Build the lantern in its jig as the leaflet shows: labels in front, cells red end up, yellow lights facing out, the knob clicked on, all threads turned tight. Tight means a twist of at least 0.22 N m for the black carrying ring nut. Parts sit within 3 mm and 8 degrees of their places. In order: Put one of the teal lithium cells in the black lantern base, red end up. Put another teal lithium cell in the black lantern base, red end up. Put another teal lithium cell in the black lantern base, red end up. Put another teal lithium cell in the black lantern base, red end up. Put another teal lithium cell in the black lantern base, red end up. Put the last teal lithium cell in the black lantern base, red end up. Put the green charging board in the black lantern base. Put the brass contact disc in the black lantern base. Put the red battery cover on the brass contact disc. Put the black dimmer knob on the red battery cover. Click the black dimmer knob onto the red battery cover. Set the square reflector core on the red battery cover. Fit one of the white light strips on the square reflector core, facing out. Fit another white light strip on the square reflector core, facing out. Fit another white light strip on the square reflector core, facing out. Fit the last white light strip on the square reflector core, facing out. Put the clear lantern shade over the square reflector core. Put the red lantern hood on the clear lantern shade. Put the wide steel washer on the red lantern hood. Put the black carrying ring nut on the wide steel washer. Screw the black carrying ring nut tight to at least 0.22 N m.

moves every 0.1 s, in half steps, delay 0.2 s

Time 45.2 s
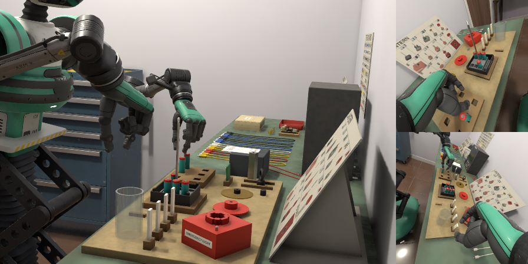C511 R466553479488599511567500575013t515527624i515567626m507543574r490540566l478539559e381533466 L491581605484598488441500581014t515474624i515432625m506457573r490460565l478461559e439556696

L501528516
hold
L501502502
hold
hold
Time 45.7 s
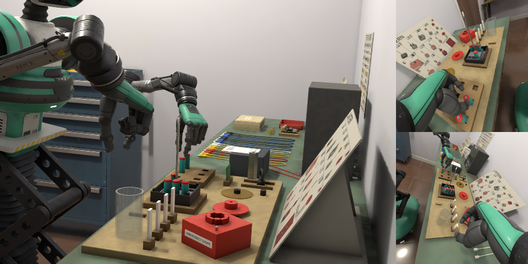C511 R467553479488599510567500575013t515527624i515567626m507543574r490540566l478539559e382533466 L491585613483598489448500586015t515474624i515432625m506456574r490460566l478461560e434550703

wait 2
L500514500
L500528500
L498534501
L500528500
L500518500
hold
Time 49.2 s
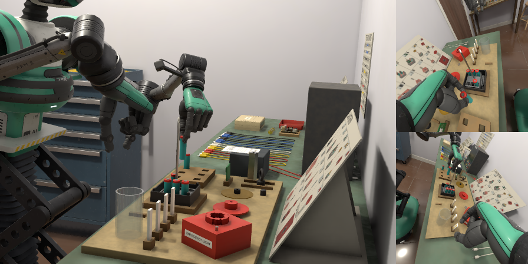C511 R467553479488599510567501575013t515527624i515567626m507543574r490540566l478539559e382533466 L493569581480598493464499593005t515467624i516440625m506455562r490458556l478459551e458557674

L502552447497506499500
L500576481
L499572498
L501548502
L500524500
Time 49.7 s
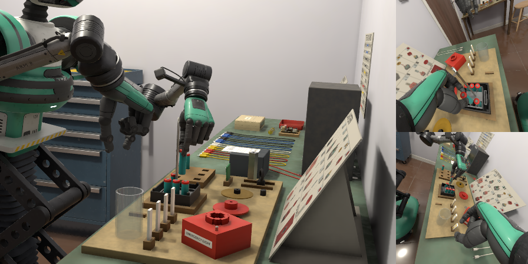C511 R467553479488599510567501575013t515527624i515567626m507543574r490540566l478539559e382533466 L494576563480598495472499596005t515468624i516440625m506455562r490457556l478458551e462559658

L500506500500502500500
hold
L500498500500500500500
hold
hold
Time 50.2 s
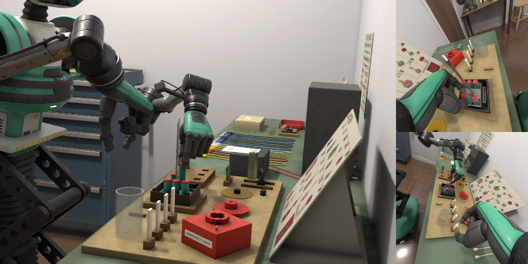C511 R467553479488599510567500575013t515527624i515567626m507543574r490540566l478539559e382533466 L494582563480598495473500596005t515468624i516440625m506455562r490457556l478458551e460561659

hold
L500500500499500498500
L500502500497500497500
L500506500
L500510500
L500518500
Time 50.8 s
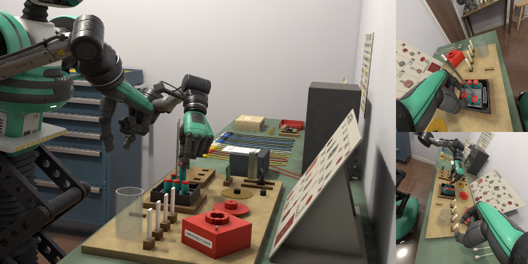C511 R467553479488599510567501575013t515527624i515567626m507543574r490540566l478539559e382533466 L494583563481598493472501596005t515468624i516440625m506455562r490457556l478458551e460562659

L498526501t502488497i501510497l500500499
L498530501
L501528502
L501516502
hold
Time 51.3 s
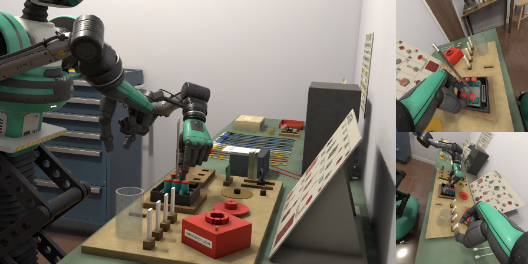C511 R467553479488599510567501575013t515527624i515567626m507543574r490540566l478539559e382533466 L494588563481598493472501596005t516467624i516440625m506455562r490457556l478458551e458564660

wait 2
Lt501494498i501506498
L500498500t499500500i500501500
Lt500501500i500499500
L500492500t500501500i500498500
L499474504t501502500i500498500
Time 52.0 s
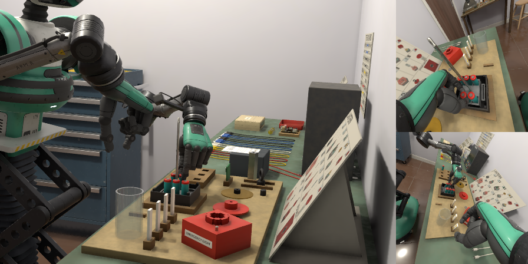C511 R467553479488599510567501575013t515527624i515567626m507543574r490540566l478539559e382533466 L494590563481598493472502596007t515468625i515439626m506455562r490457556l478458551e457564660

L499454517t500503500i499497500
L501456554t500505500i500495500m500501504r500500503l501501503
L500472590i500496500r500501504
L501490613501500502500m500501508r500502507l501502506
L501494620m500500505l500501503
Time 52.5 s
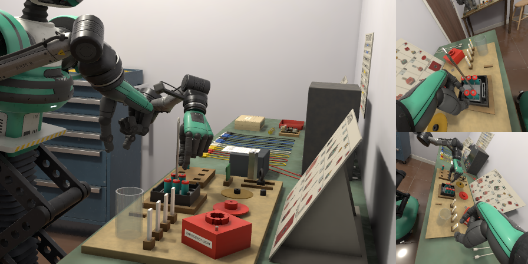C511 R467553479488599511567500575013t515527624i515567626m507543574r490540566l478539559e382533466 L494582569482598493472502596013t516473625i515434626m506456565r490458557l478459552e458562663

L501496621m500499504r500500504
L501496620503502501500m500500502r500500502l500500502
L501496620m500500502r500500502
L501496620m500500502
L501498620501500504500m500500502r500500502l501500502
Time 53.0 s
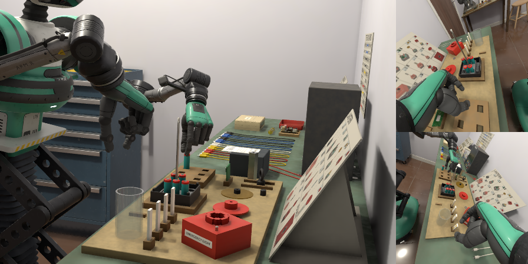C511 R467553479488599511567500575013t515527624i515567626m507543574r490540566l478539559e382533466 L494581599482598494472501596015t516474624i515432626m506456571r490459564l478461557e448558686

L503502615
L502518584m500500501
L501532548
L500528519
hold
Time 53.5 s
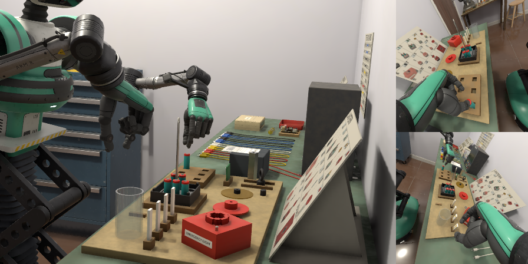C511 R466553479488599510567500575013t515527624i515567626m507543574r490540566l478539559e382533466 L494582624481598494473501596015t516474624i515432626m507456574r490459566l479461559e436548703

L500502500502500499500
hold
hold
hold
hold
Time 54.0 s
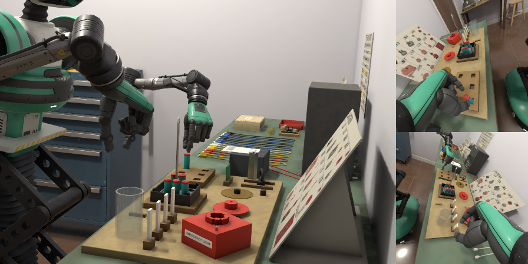C511 R467553479488599510567501575013t515527624i515567626m507543574r490540566l478539559e382533466 L494585626481598495473500596015t516474624i515432626m507456574r490459566l479461559e435548704

L500512500
L500526500
L498534501
L498530501
L500516500
L500506500
hold
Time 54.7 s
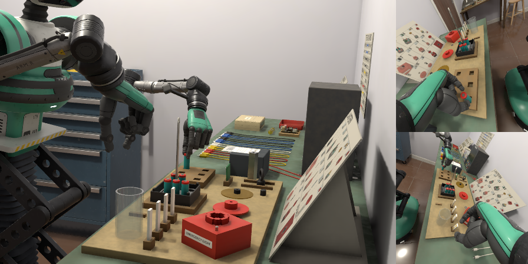C511 R467553479488599510567501575013t515527624i515567626m507543574r490540566l478539559e382533466 L494591626480598495473500596015t516474624i515432626m507456574r490459566l479461559e434550703

hold
Lt500495500i500506500
hold
Lt499495500i500506500
Lt499495500i500507500
Lt500495500i501506500
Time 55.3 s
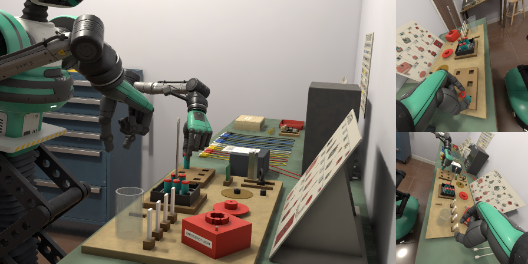C511 R467553479488599510567501575013t515527624i515567626m507543574r490540566l478539559e382533466 L494591626481598495473500596010t516471625i515436626m507456574r490459566l479461559e434550703

Lt500498499i500504499
Lt501494498i501507497m500500499r500500498l500500499
Lt501489496i502511495m500500497r500500497l500500497
L500488500i502510496
L500468500t501488497i502511497m500500497r500500497l501499497
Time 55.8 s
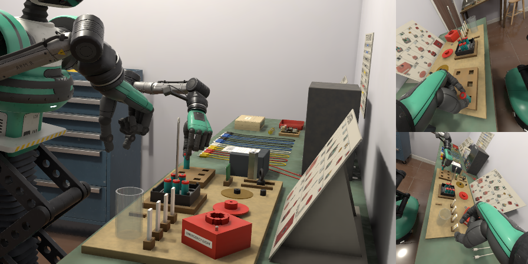C511 R467553479488599510567501575013t515527624i515567626m507543574r490540566l478539559e382533466 L494591626481598495473500596006t515469625i516440626m507456574r490459566l479461559e434550703

L499450498m500500497r500500497
L499444498m500500497r500500497l501499498
L500444487500502500500m500500497r500500497l500500498
L503446470500504500500i502512496m500500497l500500498
L504454442500508500500m500500497r500499497l500500498
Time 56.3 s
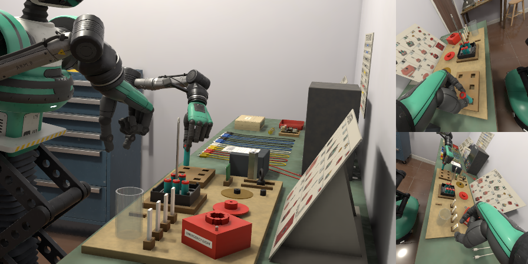C511 R467553479488599510567501575013t515527624i515567626m507543574r490540566l478539559e382533466 L494583625481598495473500596005t515468624i516441626m507456569r490459561l479460555e435548704

L507466412501510502500i501512496m500500497l500499498
L509474390501512502500
L509476384500514500500t502488496m500499498r500499498l500499499e571520414
L507478384497514499500
L507478386497512499500
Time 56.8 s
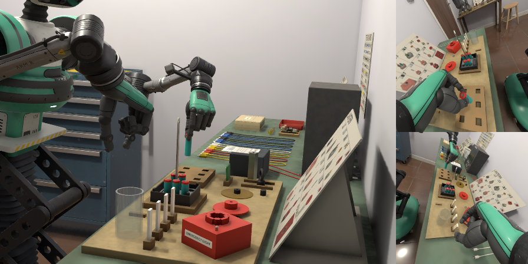C511 R466553479488599510567501575013t515527624i515567626m507543574r490540566l478539559e382533466 L495573609480598496479499598005t515468624i516441626m507456564r490459558l479459552e447553692

L507478384499512498500
L507478384499512498500
L507482386497512499500
L508492388498512501500
L506518410499510498500
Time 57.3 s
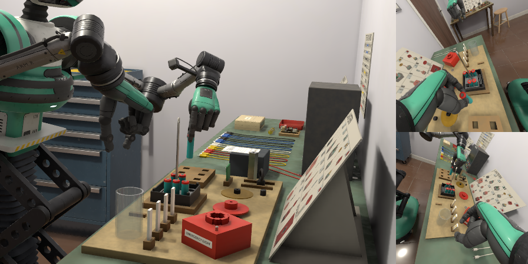C511 R467553479488599510567501575013t515527624i515567626m507543574r490540566l478539559e382533466 L498568580479598499491500600005t515468624i516441626m507455563r490458556l478458551e463554667

L504554446499506498500
L502576480
L501574497
L500550500
L500524500
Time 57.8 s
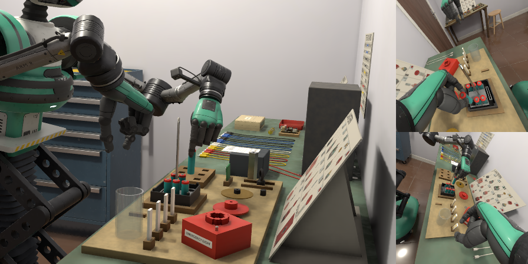C511 R467554479488599510567501575013t515527624i515567626m507543574r490540566l478539559e382533466 L499575562479598500498499600005t515468624i516441626m507455563r490458556l478458551e466554651

L500506500
hold
hold
hold
hold
hold
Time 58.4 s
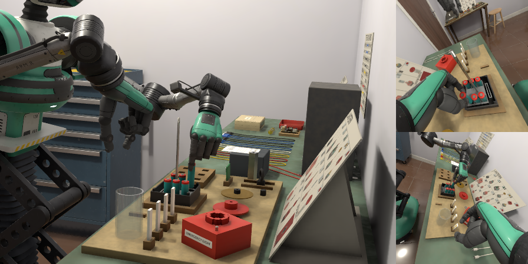C511 R467553479488599510567501575013t515527624i515567626m507543574r490540566l478539559e381533466 L499582562479598499498500600005t515468624i516441626m507455563r490458556l478458551e464557652

L497502499499500498500
L497506499499500496500
L497510499
L500512500
L500518500
L500526500
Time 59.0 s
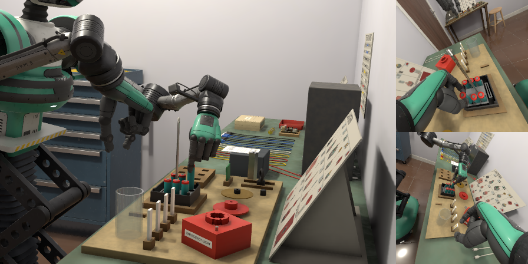C511 R467553479488599510567501575013t515527624i515567626m507543574r490540566l478539559e382533466 L499584561481598499498501600005t515468624i516441626m507455563r490458556l478458551e464558652

L498528501
L498526501
L500516500
hold
hold
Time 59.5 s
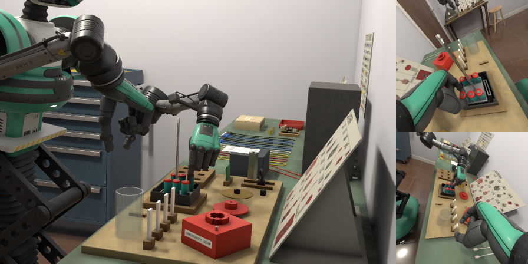C511 R467553479488599510567501575013t515527624i515567626m507543574r490540566l478539559e382533466 L499590561481598499498501600005t515468624i516441626m507455563r490458556l478458551e462560652

hold
Lt501494498i501506498
Lt499500500i500501500
L500496500t500501500i500499500
L501492502t500501500i500498500
L499476504499502498500t501502500i500498500
L501460510501502496500t500503500i499497500
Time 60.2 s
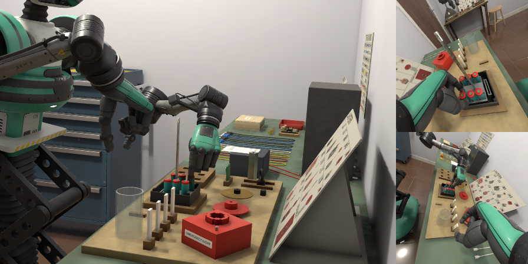C511 R467553479488599510567501575013t515527624i515567626m507543574r490540566l478539559e382533466 L499590561481598499498501600008t515470624i515439626m507455563r490458556l478458551e462560652

L511460528499504485500t500508500i499491500m500502503r500501502l500501501
L522474548500508473500t500513500i500487499m500501504r500502506l500502505
L527488558500510466500t500516500i500483499m500501507l500501504
L530496560499510465500t500511500m500500506l500501503
L530500560497510465500t500505500i500494500m499500506r500500502l500500502e485494564
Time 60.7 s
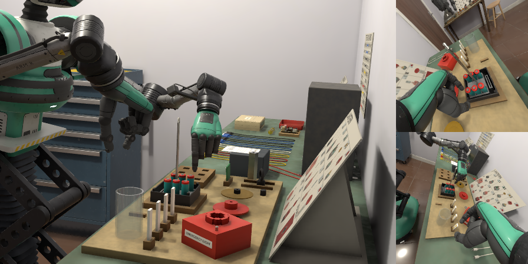C511 R467553479488599511567500575013t515527624i515567626m507543574r490540566l478539559e382533466 L502583568494600499502501600023t515480624i515428625m507456566r490460560l478460554e463558657

L529500562497512465500r500500502
L529500562498512467500r500500502l501500502
L529500562498510467500m500500501r500500502
L530500560495510466500r500500502l500500502
L530502560495510464500
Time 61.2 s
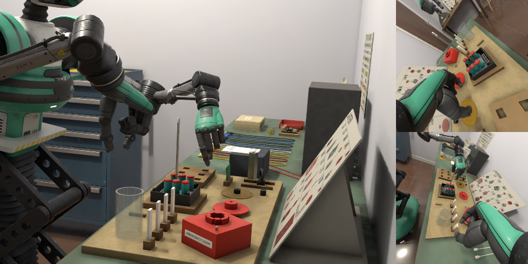C511 R467553479488599511567500575013t515527624i515567626m507543574r490540566l478539559e382533466 L511582583524597497511501599035t515488624i515419625m506456573r490460564l479460557e459556673

L530502562495510466500l500500501
L529502562495510466500l501501501
L530504562493510466500
L529510558494510468500
L522522541496506476500
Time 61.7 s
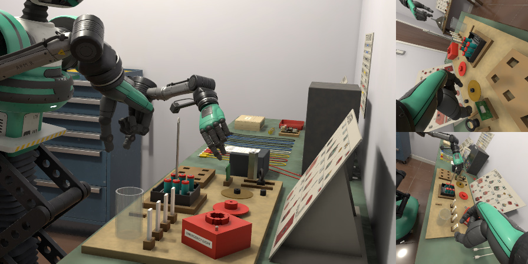C511 R467553479488599511567500575013t515527624i515567626m507543574r490540566l478539559e382533466 L519582598551585489520500598035t515488624i515419625m506456574r490460566l479461560e450555687

L512532524498504486500
L503526510
hold
hold
L500500500
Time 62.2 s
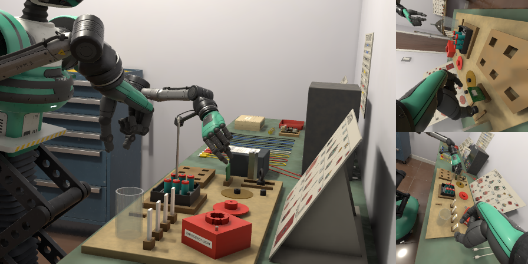C511 R467553479488599510567500575013t515527624i515567626m507543574r490540566l478539559e382533466 L524587605562577484525500597035t515488624i515419625m506456574r490460566l479461560e443554694

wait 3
L500514500
L500526500
L500534500
L499528498
L500518500
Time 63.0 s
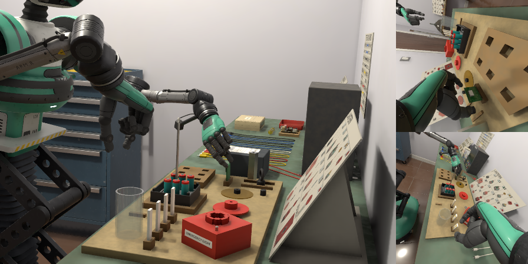C511 R467553479488599510567501575013t515527624i515567626m507543574r490540566l478539559e382533466 L524591606562577485525500597035t515488624i515419625m506456574r490460566l479461560e443555694

hold
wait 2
Lt500495500i500505500
hold
Lt500495500i500505500
Lt500496500i500505500
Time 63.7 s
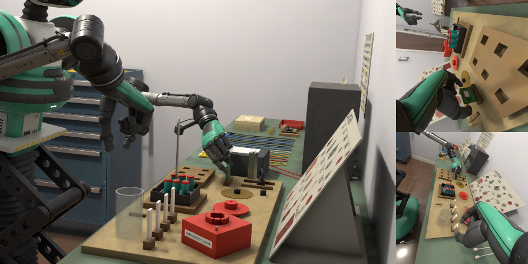C511 R467553479488599510567501575013t515527624i515567626m507543574r490540566l478539559e382533466 L524594605562577484525500597034t515487624i515420625m506456574r490460566l479461560e442556693

Lt500496500i500505500
Lt500496500i499500500
Li500504499
Lt500492499i501509499m500500498r500500498l500500498
Lt501488498i502514498m500500497r500500497
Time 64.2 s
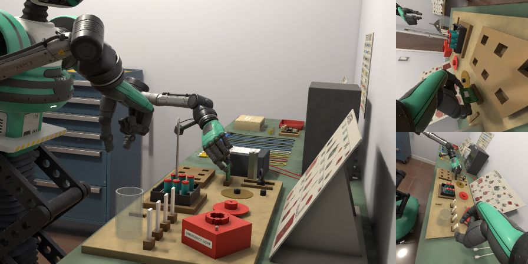C511 R467553479488599510567501575013t515527624i515567626m507543574r490540566l478539559e382533466 L524594605562577485525500597026t515482625i515425626m506456574r490460566l479461560e442556693

Lm500500497l501500497
L500490500t501486497i502514497m500500497r500500497
L498472501i501514497m500500497r500500497l501499497
L497454499m500500497
L496446499m500500497r500500497l500500498
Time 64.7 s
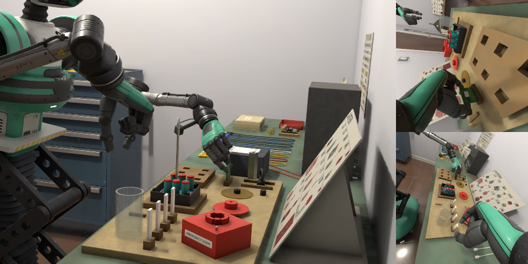C511 R467553479488599510567501575013t515527624i515567626m507543574r490540566l478539559e382533466 L524594605562577485525500597024t515480625i516426625m506456570r491460563l479461557e442556693

L485446492m500500497l500500498
L469452483m500500497r499499497l500500498
L446462469501500502500
L423472458m500499498l500499498
L409482445
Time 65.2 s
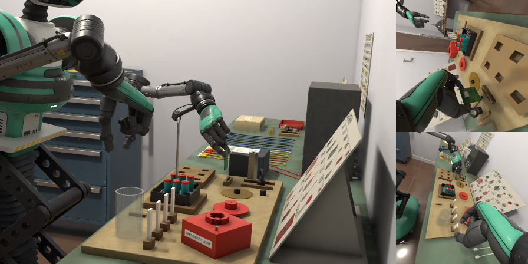C511 R467553479488599510567501575013t515527624i515567626m507543574r490540566l478539559e382533466 L521582604562577485525499597024t515480624i515427625m506456565r490460559l479460553e443553695

L407484440501500502500m500499498r500499499l500499499
L411484432
L419482425499500504500
L429482418r500499499l500499500
L439482410
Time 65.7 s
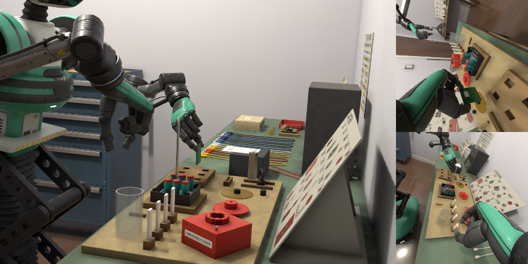C511 R466553479488599510567501575013t515527624i515567626m507543574r490540566l478539559e382533466 L500576591562577486524499597025t515480624i515427625m506455563r490459557l478459551e443555694

L445486407501502502500
L450488405
L458500417501500502500
L470518440
L481536466
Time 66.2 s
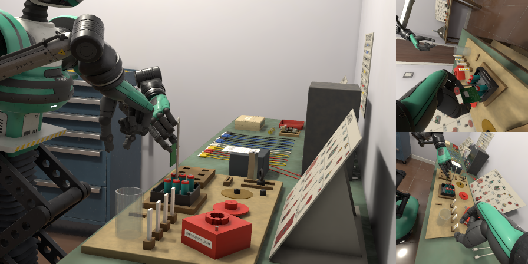C511 R467553479488599510567501575013t515527624i515567626m507543574r490540566l478539559e382533466 L485573568560579486524499597025t515480624i515427625m506455562r490458556l478458551e450565674

L491548486
L497550497
L501548502
L501536502
hold
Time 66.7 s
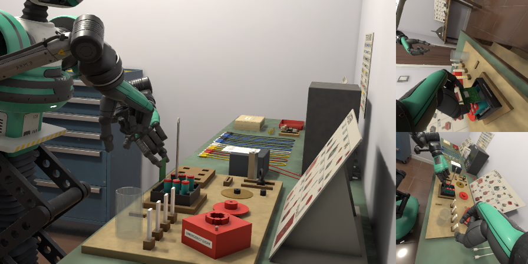C511 R467553479488599510567501575013t515527624i515567626m507543574r490540566l478539559e382533466 L481582560560579486523499597025t515480624i515427625m506455562r490458556l478458551e449570667

hold
hold
L500500500t500487497r500499500
hold
hold
hold
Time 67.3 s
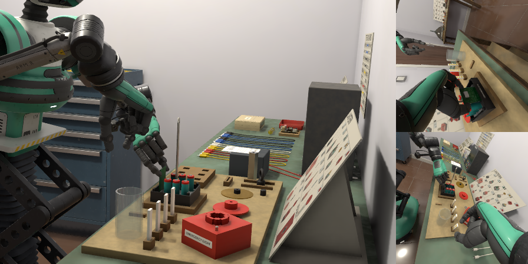C511 R467553479488599510567501575013t515527624i515567626m507543574r490540566l478539559e382533466 L481586560560579486524499597025t515480624i515427625m506455562r490458556l478458551e447571668

L499502498503498503500
L499506498506496504500
L501506497506496504500
L501506497
L500506500
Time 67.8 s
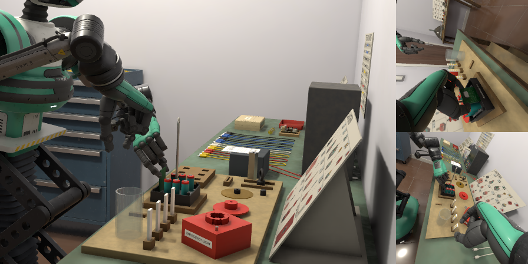C511 R466553479488599510567501575013t515527624i515567626m507543574r490540566l478539559e382533466 L481587559558580488522498597025t515481624i515427625m506455562r490457556l478458551e448571667

L498508501
hold
hold
hold
L501494502
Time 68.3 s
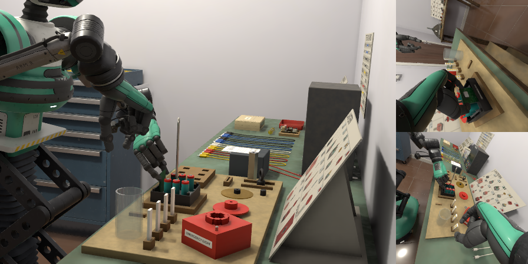C511 R466553479488599510567501575013t515527624i515567626m507543574r490540566l478539559e382533466 L481589559558581490521497598025t515480624i515427625m506455562r490457556l478458551e448572666

L501488502
L500492500
L497500499500502500500
L498504501
L500504500
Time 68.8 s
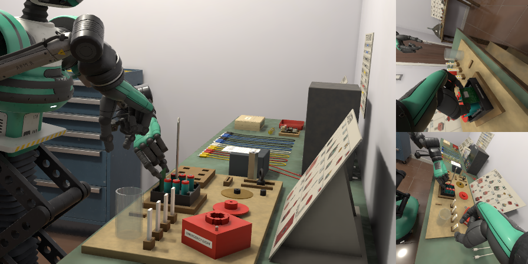C511 R467553479488599510567500575013t515527624i515567626m507543574r490540566l478539559e382533466 L481588559558581490521497598025t515481624i515427625m506455562r490457556l478458551e448571666

L500506500
L500508500
L500506500
hold
hold
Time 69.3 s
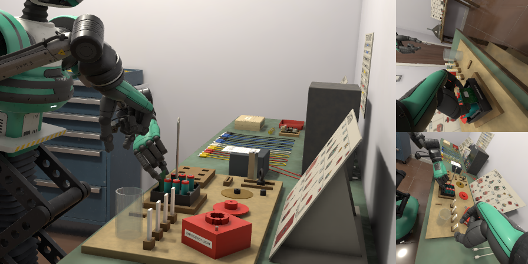C511 R467553479488599510567501575013t515527624i515567626m507543574r490540566l478539559e382533466 L481589559558581489522497597025t515481624i515427625m506455562r490457556l478458551e448571667

hold
L501506502499500503500
L501510502497500503500
L501516504497500503500
L501518502
L500516500
